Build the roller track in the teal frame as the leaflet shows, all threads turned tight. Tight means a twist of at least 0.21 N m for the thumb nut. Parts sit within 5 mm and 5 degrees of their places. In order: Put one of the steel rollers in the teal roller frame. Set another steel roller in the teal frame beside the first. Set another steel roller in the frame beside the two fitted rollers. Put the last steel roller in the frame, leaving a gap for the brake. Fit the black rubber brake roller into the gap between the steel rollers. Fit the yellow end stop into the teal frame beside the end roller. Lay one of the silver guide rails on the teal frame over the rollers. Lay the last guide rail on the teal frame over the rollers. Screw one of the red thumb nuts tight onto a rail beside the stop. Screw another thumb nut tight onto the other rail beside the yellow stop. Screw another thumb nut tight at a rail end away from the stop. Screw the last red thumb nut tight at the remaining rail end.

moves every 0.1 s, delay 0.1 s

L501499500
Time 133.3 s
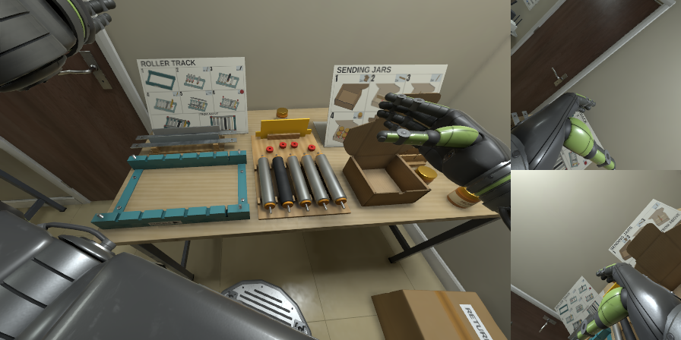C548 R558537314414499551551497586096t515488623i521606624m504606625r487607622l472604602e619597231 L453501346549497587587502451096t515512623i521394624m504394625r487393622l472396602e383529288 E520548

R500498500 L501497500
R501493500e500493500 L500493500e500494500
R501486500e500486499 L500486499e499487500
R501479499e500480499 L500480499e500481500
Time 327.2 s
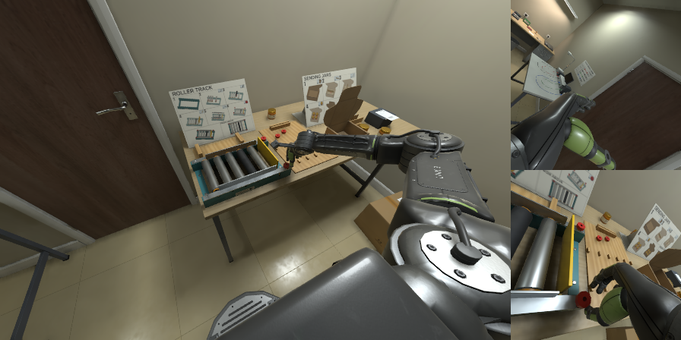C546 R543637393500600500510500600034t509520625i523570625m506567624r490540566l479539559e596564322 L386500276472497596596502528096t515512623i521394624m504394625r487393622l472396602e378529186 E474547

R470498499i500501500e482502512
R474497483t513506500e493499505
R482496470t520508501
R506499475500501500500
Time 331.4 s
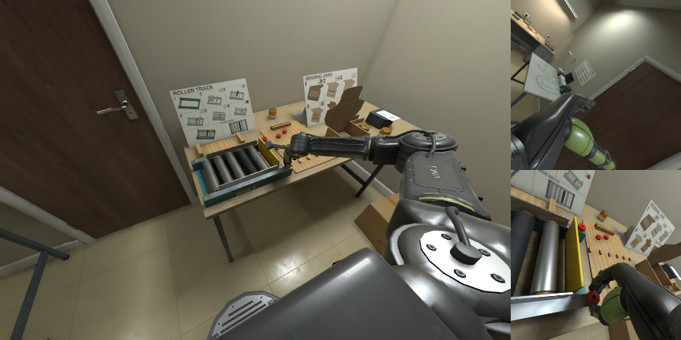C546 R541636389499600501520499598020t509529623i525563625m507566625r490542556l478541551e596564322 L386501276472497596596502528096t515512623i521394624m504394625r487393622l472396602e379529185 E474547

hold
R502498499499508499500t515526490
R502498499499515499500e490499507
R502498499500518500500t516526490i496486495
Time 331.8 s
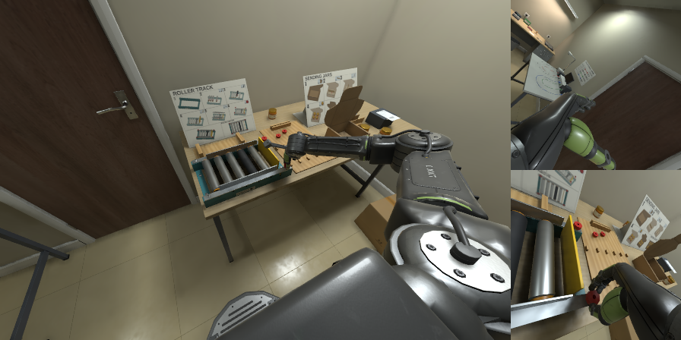C546 R541636389500600500530500595020t509530623i525563625m506566625r490543556l478541551e594564323 L386501276472497596596502528096t515512623i521394624m504394625r487393622l472396602e379529185 E474547

R502498499500519500500
R503498499500519500500t517527490
R502498499499517500500
R500498499499511500500t517528489m499488495
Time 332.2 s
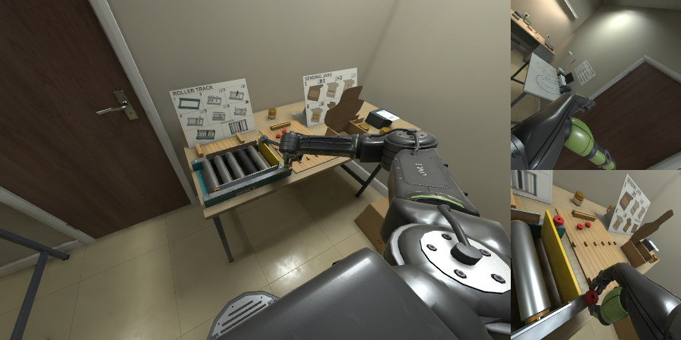C546 R542636389500600500554500584019t511529624i524564625m506562624r490543556l478541551e589566326 L386501276472497596596502528096t515512623i521394624m504394625r487393622l472396602e379529185 E474547

Rt517528489i497484494m500491496
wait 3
Rt510514496i497491497m500496498
Rt499500500i499500500m499500500
Rt500498500i500502500m500502500
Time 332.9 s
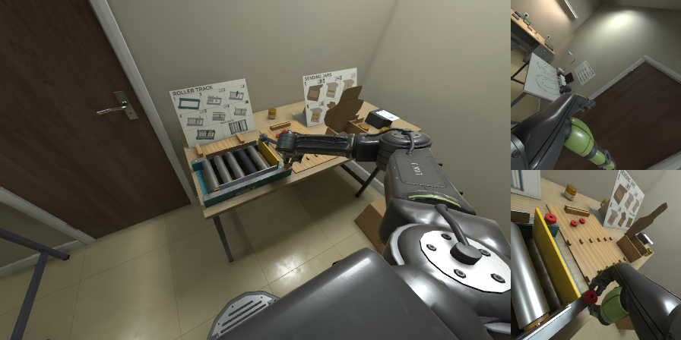C546 R542636389500600500556500583019t510529624i525564625m506562624r490543556l478541551e588566327 L386501276472497596596502528096t515512623i521394624m504394625r487393622l472396602e379529185 E474547

Rt501496500i500504500m500504500
Rt504491500i500509500m501510500r500499502l500499501
R499499499t505491500i499508500m501511501r501497503l501497503
Rt504495500i499505500m500507501r500498506l501498505
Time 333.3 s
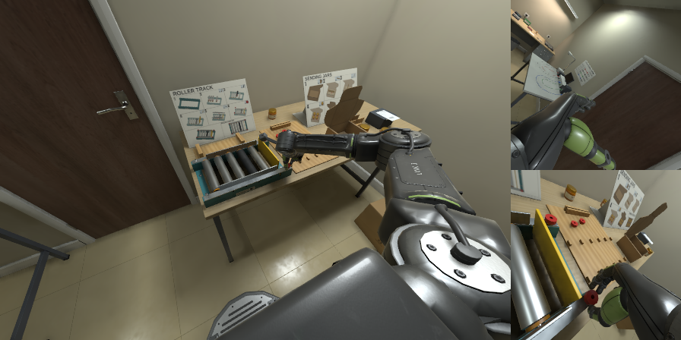C546 R542636389500600500557500582033t511522624i525571626m506570624r490542557l478541551e588566327 L386501276472497596596502528096t515512623i521394624m504394625r487393622l472396602e379529185 E474547

Ri499501500m500502501r500499504l500499503
R501496499t501501501l500500502
R501490499m500499500r500500502l500501503
R501482499
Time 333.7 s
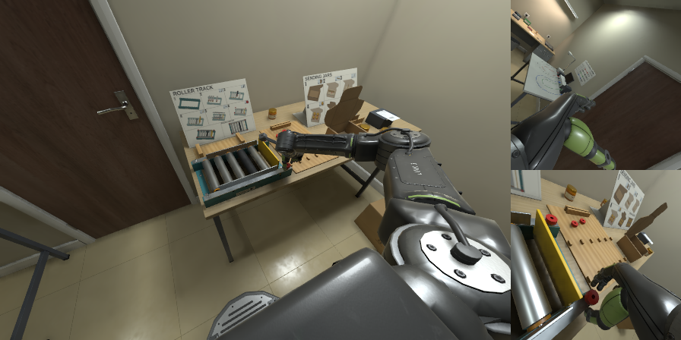C546 R542635389500600500557500582040t514519624i524574625m506574625r490540562l478539556e589566327 L386501276472497596596502528096t515512623i521394624m504394625r487393622l472396602e379529185 E474547

R501476499t501501500r500500502
R505476502504500499500r500500502l500500502
R514483506509499499500r500500502
R522493509513498499500r500500502e517494490
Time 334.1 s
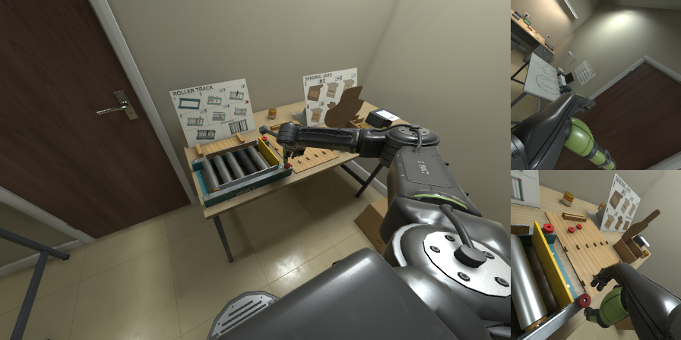C546 R543627390501600504557497582038t515520625i524574625m506573625r490540564l478540559e592563325 L386501276472497596596502528096t515512623i521394624m504394625r487393622l472396602e379529185 E474547

R527503511515498499500l501499501
R526508512515499499500
R524510510514499499500
R520508508512499500500
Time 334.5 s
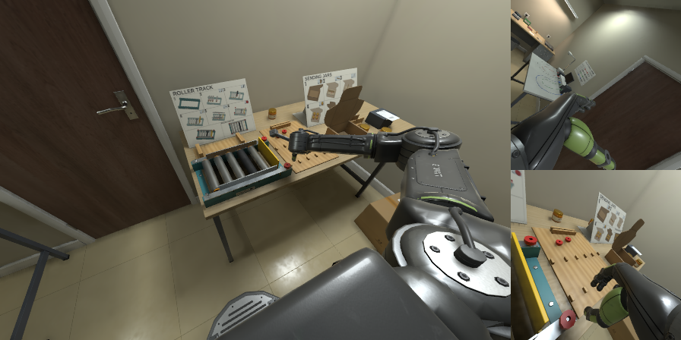C546 R554628396503597525555478581038t515521624i524574626m506573625r490540566l479539560e598563320 L386501276472497596596502528096t515512623i521394624m504394625r487393622l472396602e379529185 E474547

R516505506510499500500
R511503504507499500500
R505501501
hold
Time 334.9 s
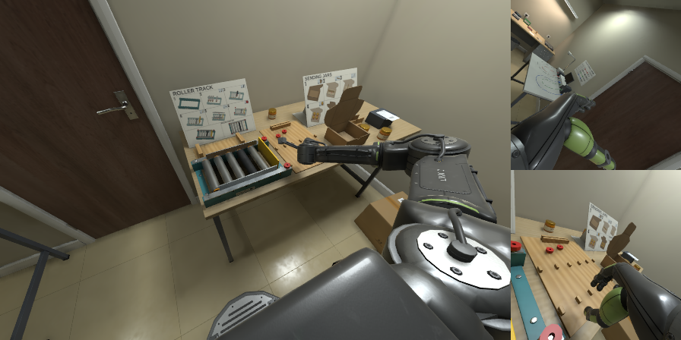C546 R560630399503593537553467578038t515521624i524574626m506573625r490540566l479539560e601564318 L386501276472497596596502528096t515512623i521394624m504394625r487393622l472396602e379529185 E474547

hold
B502497502
B507490509
B515479518
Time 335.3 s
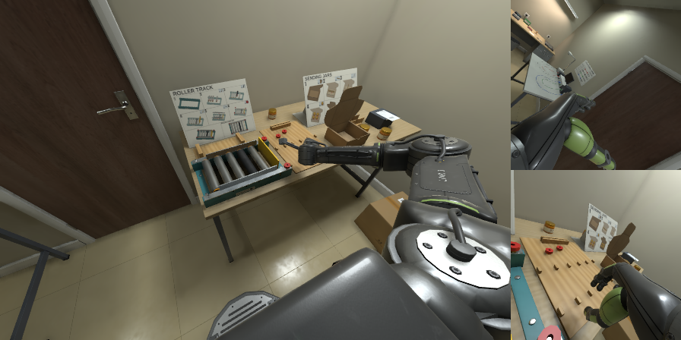C546 R560630399503593537553467578038t515521624i524574626m506573625r490540566l479539560e602564320 L386501276472497596596502528096t515512623i521394624m504394625r487393622l472396602e380529186 E474547

B524468527
B531459533
B535453538
B537451541
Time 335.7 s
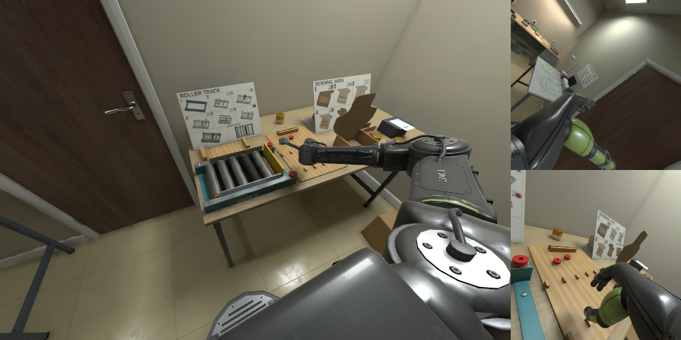C546 R561630400503593537553467578038t515521624i524574626m506573625r490540566l479539560e602565324 L387501277472497596596502528096t515512623i521394624m504394625r487393622l472396602e382528188 E474547

B537452542
B534455539
B530460534
B524467528
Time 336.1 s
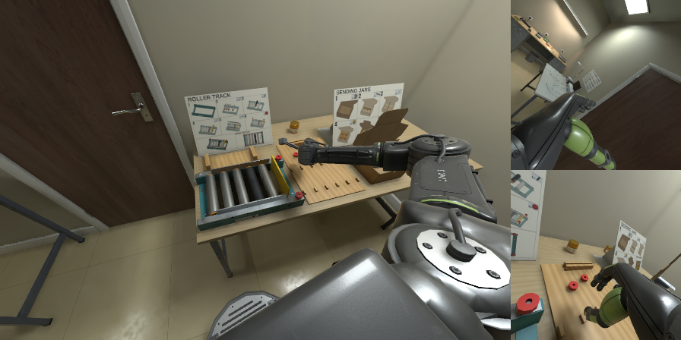C547 R560631398503593537553468578038t515521624i524574626m506573625r490540566l479539560e600564321 L386501276472497596596502528096t515512623i521394624m504394625r487393622l472396602e380530185 E474547

B517477520
B509488510
hold
hold
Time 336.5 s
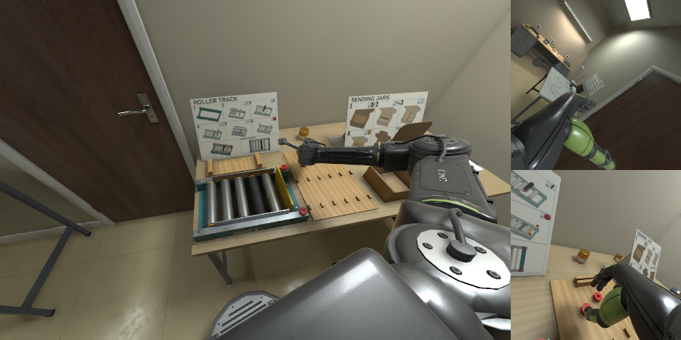C547 R559631397503593537553468578038t515521624i524574626m506573625r490540566l479539560e600564316 L386500275472497596596502528096t515512623i521394624m504394625r487393622l472396602e378531183 E474547

hold
hold
hold
hold
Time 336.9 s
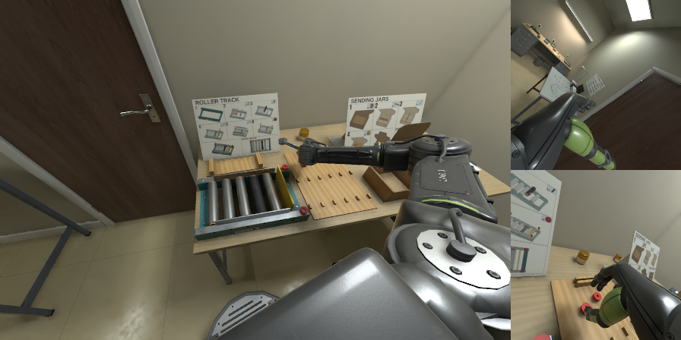C546 R560630399503593537553467578038t515521624i524574626m506573625r490540566l479539560e601564319 L386501276472497596596502528096t515512623i521394624m504394625r487393622l472396602e379529186 E474547

hold
hold
hold
R505500503497500500500t500498500i500502500m500502500
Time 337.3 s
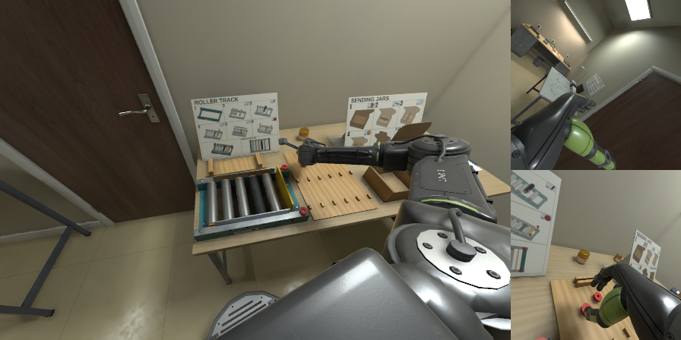C546 R560630399503593537553467578038t515521624i524574626m506573625r490540566l479539560e601564318 L386501276472497596596502528096t515512623i521394624m504394625r487393622l472396602e379529185 E474547

R512503508493499500500
R518505513490499500500
R522506516487499500500
R523506517486499500500
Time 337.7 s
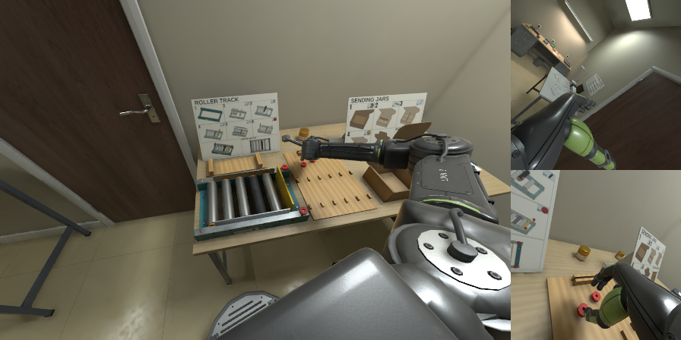C546 R566633402502597526552477582042t515519624i524576626m506575625r490540566l479539560e601563319 L386501276472497596596502528096t515512623i521394624m504394625r487393622l472396602e379529185 E474547

R523506516487499500500
R519505513489499500500
R516504511491499500500
R512502508493499500500
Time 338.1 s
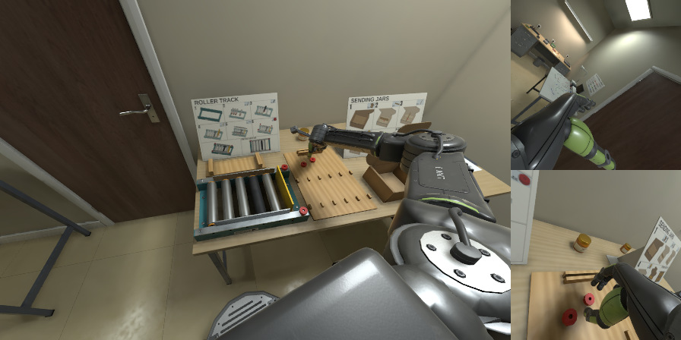C546 R575636408500600507551494586042t515519624i524576626m506575625r490540566l479539560e597564321 L386501276472497596596502528096t515512623i521394624m504394625r487393622l472396602e379529185 E474547

R509501505495500500500
R505500502
R502499500499500500500
R501499499
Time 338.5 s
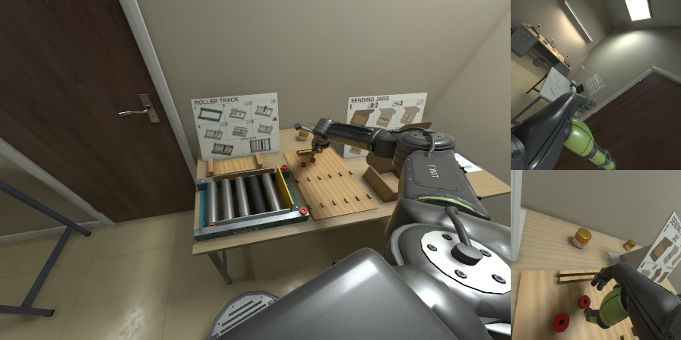C546 R578637410500600500551500586042t515519624i524576626m506575625r490540566l479539560e596564322 L386501276472497596596502528096t515512623i521394624m504394625r487393622l472396602e379529185 E474547

hold
hold
R501508498
R502516497
